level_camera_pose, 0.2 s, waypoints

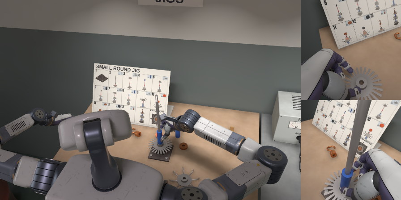R -23 955 929, -46 89 -4, -12 -2 99, 20, tips 15 23 124, 15 72 126, 7 44 67, -10 41 58, -21 39 53. L -452 1016 1045, 44 88 -17, -36 0 -93, 21, tips 15 -22 124, 15 -72 126, 7 -44 74, -10 -40 66, -21 -40 59. Base. Camera 1075, -5 63 78, 100 8 0
R494739482454589496488498599020t500500500i500500500m500500500r500500500l500500500 L387754511544588483464500407021t500500500i500500500m500500500r500500500l500500500 B500500500

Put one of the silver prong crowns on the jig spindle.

R507736480454589497490498599021t500499500m499500506r500500504l501500503
